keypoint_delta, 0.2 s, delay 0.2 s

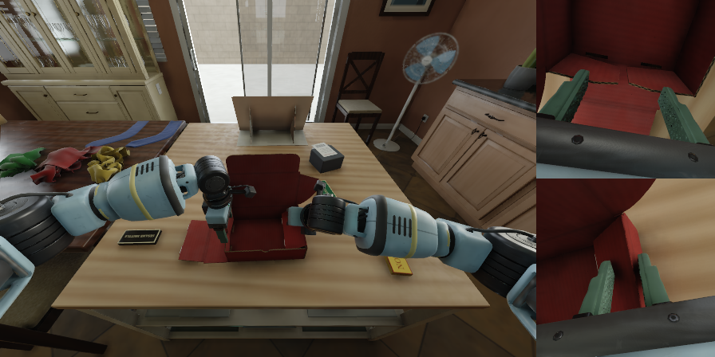R 96 483 343, -13 83 54, 99 14 3, 28. L -129 478 312, 1 100 -1, 1 -1 -100, 78. Base. Head 0 42. Camera 558, 0 67 74, 100 0 0

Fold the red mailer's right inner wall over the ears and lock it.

R490529502541511499515497498 L500515500498499493499501502 B500500500 E499500
